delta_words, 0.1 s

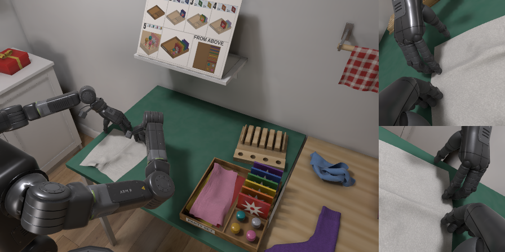R -231 939 924, 3 100 -3, -63 4 78, 87, tips 15 -5 124, 21 100 126, 3 94 126, -13 99 121, -28 99 105. L -366 939 1005, -4 100 1, -98 -4 18, 88, tips 15 6 124, 21 -99 126, 3 -94 125, -12 -100 122, -28 -100 105. Base. Camera 956, -2 67 74, 100 3 0

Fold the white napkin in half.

R left 5 down 4 tipnear 1 open 4t500501500i500500500m502509500r500500500l500501500 L right 3 down 4 near 3 tipleft 1 open 4t500500500i500499500m501491501r500500500l500500500 B500500500
